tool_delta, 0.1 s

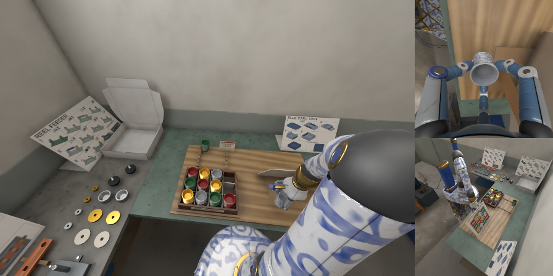R 333 631 293, 1 99 11, 51 -9 86, 45, tips 0 -31 146, 27 16 146, -26 15 146. Base. Camera 1567, 0 68 73, 100 0 0

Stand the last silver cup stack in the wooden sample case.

R518496473500500503485t500516494i479487491m519490492 B500500500
